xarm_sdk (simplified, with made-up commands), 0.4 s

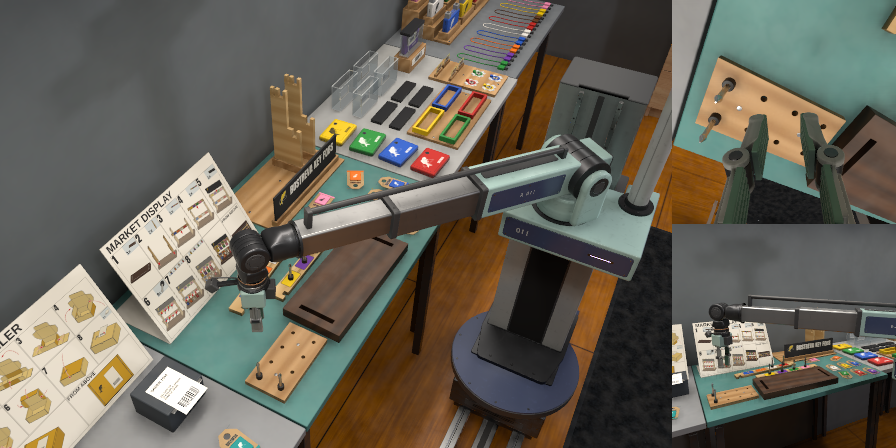R 737 -514 939, 0 0 -100, -86 -50 0, 26. Base. Camera 1497 107 2148, -64 -35 -68, -48 87 0
arm.set_servo_cartesian([737.4, -513.9, 938.7, 179.7, -0.1, -59.7])
arm.set_gripper_position(231)
base.move(0.0, 0.0, 0.0)

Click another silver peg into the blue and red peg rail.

arm.set_servo_cartesian([796.8, -480.2, 906.5, 180.1, -0.1, -60.2])
base.move(-0.1, 0.0, 0.0)
